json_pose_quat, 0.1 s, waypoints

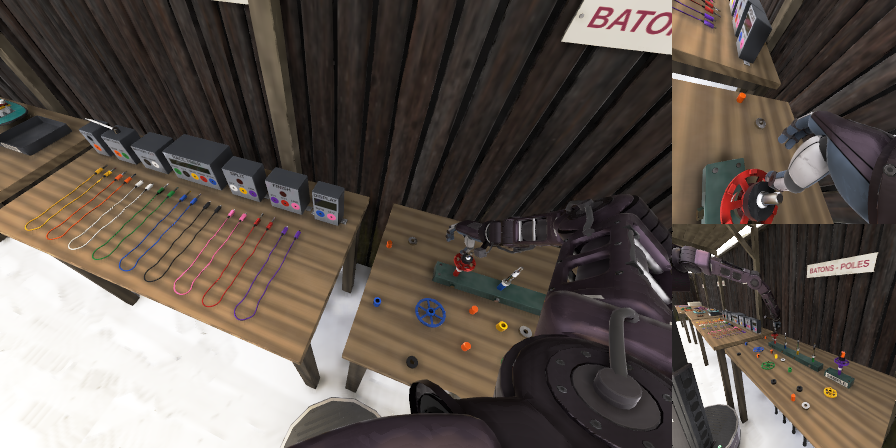R 426 -510 135, 0 0 -100, 100 8 0, 40, tips 12 15 104, 20 67 105, 5 68 105, -9 33 56, -18 33 50. Base. Camera 123 -28 805, 58 -20 -79, -33 -95 0
{"arm": {"position": [0.426, -0.510, 0.135], "rotation": [0.002, -0.677, -0.736, -0.001], "gripper": 0.040, "thumb": [0.012, 0.015, 0.104], "index": [0.020, 0.067, 0.105], "middle": [0.005, 0.068, 0.105], "ring": [-0.009, 0.033, 0.056], "little": [-0.018, 0.033, 0.050]}, "base": [0.000, 0.000, 0.000]}

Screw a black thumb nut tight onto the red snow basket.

{"arm": {"position": [0.423, -0.514, 0.134], "rotation": [0.001, -0.673, -0.739, 0.000], "gripper": 0.047, "thumb": [0.010, 0.007, 0.104], "index": [0.020, 0.068, 0.105], "little": [-0.017, 0.033, 0.050]}}
